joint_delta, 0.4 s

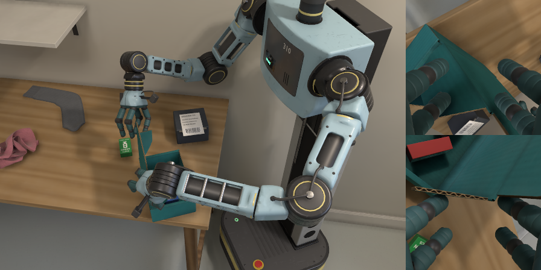R joints 25 10 -8 95 44 -96 -21, 541 -120 182, 23 53 -82, 70 50 52, 44, tips 19 -30 131, 19 30 131, -19 30 131, -19 -29 131. L joints 60 44 -67 85 -88 62 -18, 557 120 182, 15 -56 -81, 61 -60 53, 43, tips 19 30 132, 19 -30 131, -19 -31 131, -19 30 131. Torso joints 786. Base. Camera 619 764 1031, -23 -66 -71, -94 34 0

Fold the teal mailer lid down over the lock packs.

R428493480576478514528500t500500500i500500500m500500500r500500500 L465532485584468461547501t500500500i500500500m500501501r500500500 B500500500
